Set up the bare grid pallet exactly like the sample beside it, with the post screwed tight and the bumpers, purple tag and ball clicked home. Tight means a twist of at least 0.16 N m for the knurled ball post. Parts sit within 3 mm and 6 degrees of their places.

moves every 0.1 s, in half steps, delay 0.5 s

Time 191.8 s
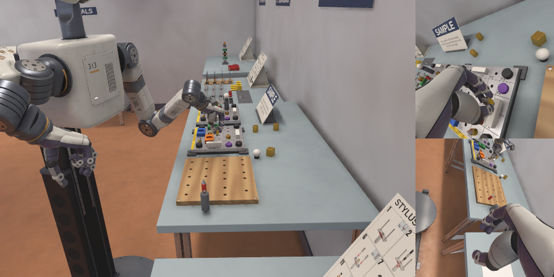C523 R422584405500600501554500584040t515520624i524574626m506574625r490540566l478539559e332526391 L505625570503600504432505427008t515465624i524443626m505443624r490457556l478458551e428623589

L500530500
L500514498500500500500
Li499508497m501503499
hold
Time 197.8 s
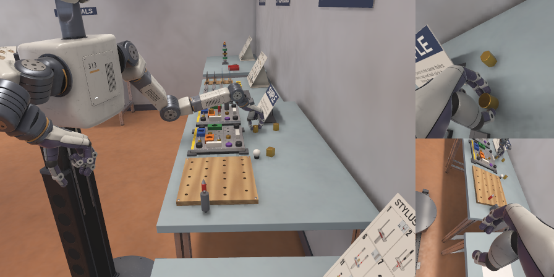C523 R422584405500600500554500584040t515520624i524574626m506574625r490540566l478539559e332526391 L553646624500600501412500452032t515476624i524430625m506429625r490460566l479460559e450610605

Lr500500497l501499497
Lt503472489i498516495m499515494r500500497
Lr500500497l500500498
Lr500500497l500500498
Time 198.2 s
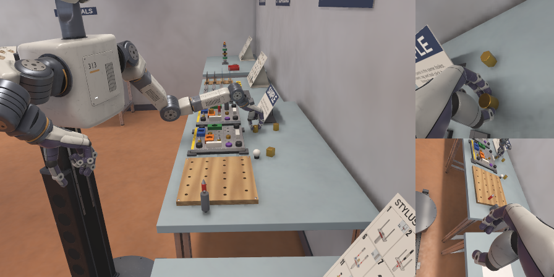C523 R422584405500600500554500584040t515520624i524574626m506574625r490540566l478539559e332526391 L553646624500600501412500452021t515471624i524435625m506434625r490460565l478461559e450610605

hold
Lr500499497l500499498
L500488500
L500472500
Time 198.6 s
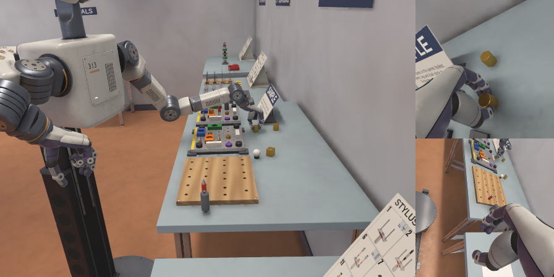C523 R422584405500600500554500584040t515520624i524574626m506574625r490540566l478539559e332526391 L553646624500600501412500452020t515469624i524435625m506435625r490460561l479460555e450610605

L490450502r500499499l500499498
L472436501
L448436504
L425446504r499499499
